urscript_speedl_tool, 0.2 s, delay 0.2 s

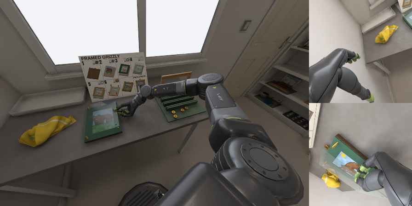R -200 473 394, -93 1 -37, -1 100 6, 0, tips 15 39 124, 21 51 125, 7 50 124, -10 43 56, -22 41 51. L -480 192 -115, 0 100 0, 59 0 -81, 96, tips 15 12 123, 21 -106 124, 4 -106 125, -13 -107 122, -28 -104 102. Base. Head -36 41. Camera 540, 4 71 71, 100 -6 0

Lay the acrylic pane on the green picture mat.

speedl(in_tool([-0.002, 0.001, 0.000, 0.00, 0.00, 0.00]), a=5) # right
rq_move(255) # right
set_thumb([0.000, 0.000, 0.000]) # right
set_index([0.000, 0.000, 0.000]) # right
set_middle([0.000, 0.000, 0.000]) # right
set_ring([0.000, 0.000, 0.000]) # right
set_little([0.000, 0.000, 0.000]) # right
speedl(in_tool([0.000, 0.000, 0.000, 0.00, 0.00, 0.00]), a=5) # left
rq_move(0) # left
set_thumb([0.000, 0.000, 0.000]) # left
set_index([0.000, 0.000, 0.000]) # left
set_middle([0.000, 0.000, 0.000]) # left
set_ring([0.000, 0.000, 0.000]) # left
set_little([0.000, 0.000, 0.000]) # left
set_base([0.000, 0.000, 0.00])
set_head([0.00, 0.00])
